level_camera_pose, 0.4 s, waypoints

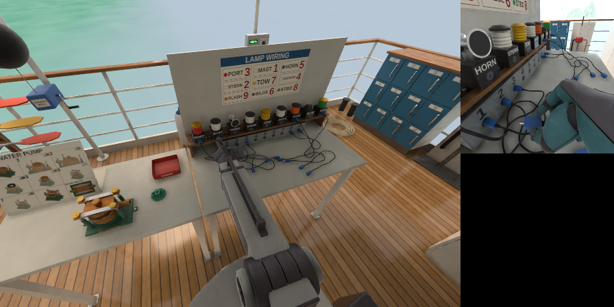R 21 723 735, -22 78 59, 94 0 35, 0, tips 9 36 121, 16 61 122, 7 32 70, -7 29 63, -17 31 56. Base. Camera 836, 0 71 71, 100 0 0
R505681434478578559594500535000t500500500i500500500m500500500r500500500l500500500 B500500500

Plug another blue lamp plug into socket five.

R527682446479578559594500535000t508531483i505471488l500500501
